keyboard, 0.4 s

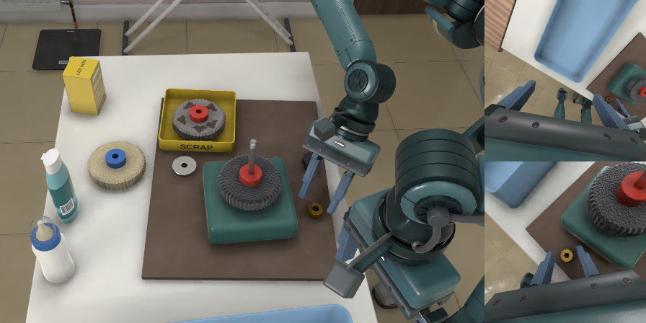R 162 750 556, -29 85 -44, -84 -1 54, 43. L 169 551 278, 0 100 0, -42 0 91, 110. Base. Camera 804, 3 76 64, 100 -5 0

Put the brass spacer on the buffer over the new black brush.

R> f18
